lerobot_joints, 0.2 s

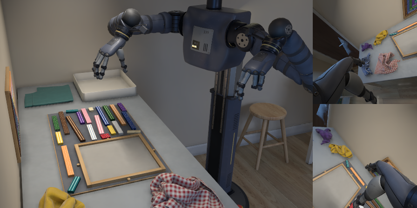R joints 89 14 -73 84 -127 92 -116, 623 2 380, 0 0 -100, 100 0 0, 96, tips 15 -12 123, 21 106 124, 4 106 125, -13 107 122, -28 104 102. L joints -6 68 45 120 77 -98 14, 396 466 390, 0 0 -100, -100 0 0, 96, tips 15 12 123, 23 -106 124, 6 -106 125, -10 -40 66, -22 -39 59. Torso joints 782. Base. Camera 1321 1053 804, -60 -69 -40, -75 66 1
{"right_j1.pos": 89.4, "right_j2.pos": 13.6, "right_j3.pos": -72.6, "right_j4.pos": 83.6, "right_j5.pos": -126.9, "right_j6.pos": 91.9, "right_j7.pos": -116.4, "right_grip.pos": 100, "right_thumb_x.pos": 14.9, "right_thumb_y.pos": -12.0, "right_thumb_z.pos": 123.1, "right_index_x.pos": 21.1, "right_index_y.pos": 105.6, "right_index_z.pos": 124.2, "right_middle_x.pos": 3.9, "right_middle_y.pos": 106.3, "right_middle_z.pos": 125.3, "right_ring_x.pos": -12.6, "right_ring_y.pos": 106.7, "right_ring_z.pos": 121.6, "right_little_x.pos": -28.2, "right_little_y.pos": 104.4, "right_little_z.pos": 102.2, "left_j1.pos": -6.0, "left_j2.pos": 68.1, "left_j3.pos": 45.4, "left_j4.pos": 120.4, "left_j5.pos": 76.5, "left_j6.pos": -98.2, "left_j7.pos": 14.1, "left_grip.pos": 100, "left_thumb_x.pos": 15.1, "left_thumb_y.pos": 12.3, "left_thumb_z.pos": 123.0, "left_index_x.pos": 23.3, "left_index_y.pos": -105.5, "left_index_z.pos": 124.3, "left_middle_x.pos": 5.9, "left_middle_y.pos": -106.2, "left_middle_z.pos": 125.3, "left_ring_x.pos": -9.8, "left_ring_y.pos": -40.0, "left_ring_z.pos": 66.1, "left_little_x.pos": -21.7, "left_little_y.pos": -39.1, "left_little_z.pos": 59.4, "t1.pos": 781.9, "forward.pos": 0.0, "left.pos": 0.0, "turn_left.pos": 0.0}

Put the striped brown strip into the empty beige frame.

{"right_j1.pos": 89.4, "right_j2.pos": 13.7, "right_j3.pos": -72.6, "right_j4.pos": 83.8, "right_j5.pos": -126.9, "right_j6.pos": 92.0, "right_j7.pos": -116.3, "right_grip.pos": 100, "right_thumb_x.pos": 14.9, "right_thumb_y.pos": -12.0, "right_thumb_z.pos": 123.1, "right_index_x.pos": 21.1, "right_index_y.pos": 105.6, "right_index_z.pos": 124.3, "right_middle_x.pos": 3.9, "right_middle_y.pos": 106.3, "right_middle_z.pos": 125.3, "right_ring_x.pos": -12.6, "right_ring_y.pos": 106.7, "right_ring_z.pos": 121.6, "right_little_x.pos": -28.2, "right_little_y.pos": 104.3, "right_little_z.pos": 102.2, "left_j1.pos": -6.0, "left_j2.pos": 68.2, "left_j3.pos": 45.4, "left_j4.pos": 120.5, "left_j5.pos": 76.5, "left_j6.pos": -98.2, "left_j7.pos": 14.2, "left_grip.pos": 100, "left_thumb_x.pos": 15.0, "left_thumb_y.pos": 12.0, "left_thumb_z.pos": 123.1, "left_index_x.pos": 23.1, "left_index_y.pos": -105.7, "left_index_z.pos": 124.2, "left_middle_x.pos": 6.0, "left_middle_y.pos": -106.2, "left_middle_z.pos": 125.3, "left_ring_x.pos": -9.8, "left_ring_y.pos": -40.2, "left_ring_z.pos": 66.4, "left_little_x.pos": -21.5, "left_little_y.pos": -39.1, "left_little_z.pos": 59.3, "t1.pos": 781.9, "forward.pos": 0.0, "left.pos": 0.0, "turn_left.pos": -7.5}
